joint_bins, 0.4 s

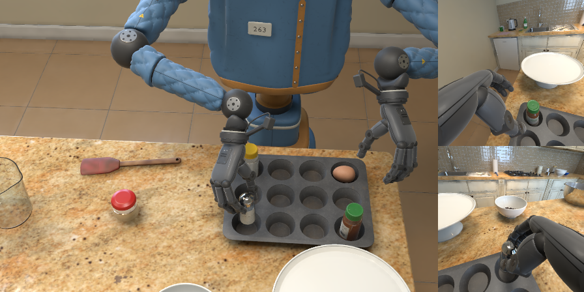R joints 87 24 -95 91 -143 71 -52, 642 -63 1026, 32 42 -85, 79 -61 0, 28, tips 16 22 124, 25 65 125, 6 67 125, -14 60 121. L joints 68 47 -56 115 38 -89 101, 581 220 1105, 30 -36 -88, -79 -62 -2, 69, tips 17 -4 124, 27 -90 125, 6 -89 125, -16 -90 121. Torso joints 413. Camera 1362 -27 2033, -66 -8 -75, -9 100 -3

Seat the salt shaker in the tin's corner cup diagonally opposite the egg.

123 122 124 118 127 126 125 36 128 128 128 128 128 128 128 128 128 128 128 128 128 128 128 128 128 128 128 184 128 128 128 128 128 128 128 128 128 128 128 128 128
